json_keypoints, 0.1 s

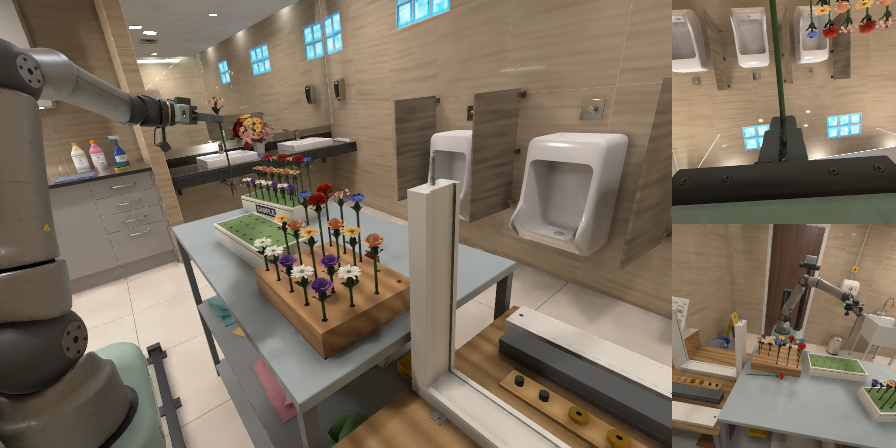R 490 447 552, 98 6 -21, -6 100 0, 5. Base. Camera 194 -555 566, 52 78 -35, 81 -58 -10
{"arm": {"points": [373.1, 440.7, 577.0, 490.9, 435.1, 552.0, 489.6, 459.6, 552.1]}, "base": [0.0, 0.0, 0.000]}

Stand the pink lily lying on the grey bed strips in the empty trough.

{"arm": {"points": [373.5, 440.0, 577.0, 491.2, 436.8, 552.0, 490.1, 456.8, 552.1]}, "base": [-0.1, 20.9, 0.000]}
